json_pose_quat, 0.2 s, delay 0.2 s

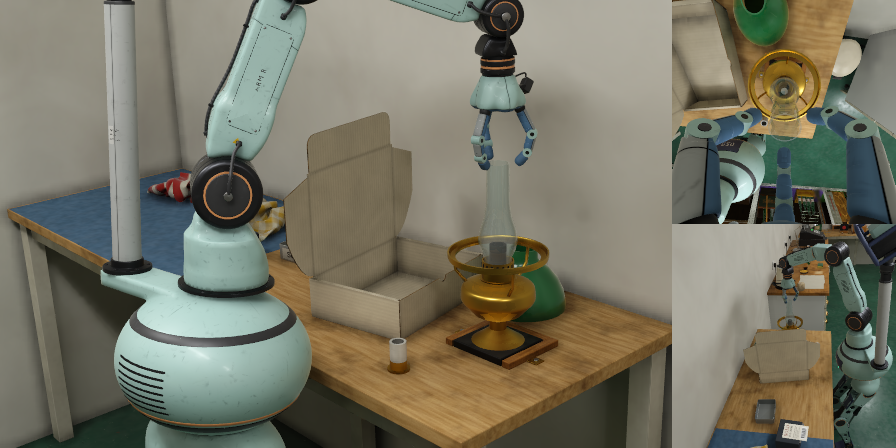R 368 -295 1150, 0 0 -100, -54 -84 0, 58, tips 0 -37 146, 32 19 146, -32 19 146. Base. Camera -1085 -1191 1592, 71 63 -31, 65 -76 -5
{"arm": {"position": [0.368, -0.295, 1.150], "rotation": [0.000, 0.959, -0.284, 0.000], "gripper": 0.058, "thumb": [0.000, -0.037, 0.146], "index": [0.032, 0.019, 0.146], "middle": [-0.032, 0.019, 0.146]}, "base": [0.000, 0.000, 0.000]}

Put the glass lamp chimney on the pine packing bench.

{"arm": {"position": [0.368, -0.295, 1.121], "rotation": [0.001, 0.959, -0.283, 0.002], "gripper": 0.060, "thumb": [0.000, -0.039, 0.147], "index": [0.033, 0.020, 0.147], "middle": [-0.033, 0.019, 0.147]}}
